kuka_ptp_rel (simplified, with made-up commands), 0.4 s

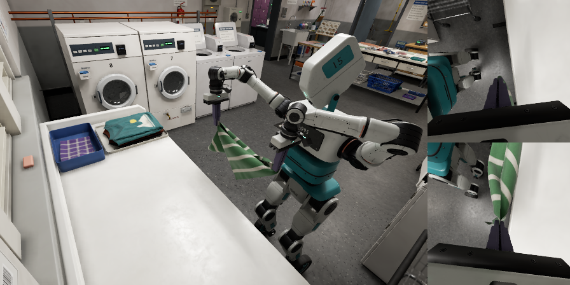R joints 138 52 -120 86 -56 98 -67, 455 -314 1133, -1 14 -99, 99 13 0, 2. L joints 143 28 -118 100 -44 83 154, 399 106 1134, 1 -7 -100, 99 10 0, 3. Torso joints 354. Base. Camera 987 591 1731, -41 -71 -57, -88 46 6

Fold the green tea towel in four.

R: PTP_REL {A1 -3.78, A2 4.70, A3 0.86, A4 2.45, A5 1.93, A6 -4.78, A7 -1.17}
R: GRIP(0.0)
L: PTP_REL {A1 0.93, A2 -4.01, A3 2.64, A4 -6.24, A5 2.21, A6 4.66, A7 -1.87}
L: GRIP(2.1)
